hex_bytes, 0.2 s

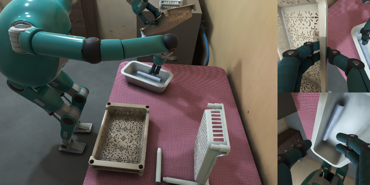R 74 611 856, -21 83 52, -14 50 -85, 46, tips 0 -32 146, 12 31 147, -12 31 147. L 87 450 1001, 73 64 -23, -59 43 -68, 0, tips 0 6 144, 12 -8 146, -12 -7 146. Camera 1475, 0 68 73, 100 0 0

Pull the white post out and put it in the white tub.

8047B47DF97488E734A298008008008008008008008008008AB7C67BE7418FE7A7FFF800800800800800800800800800
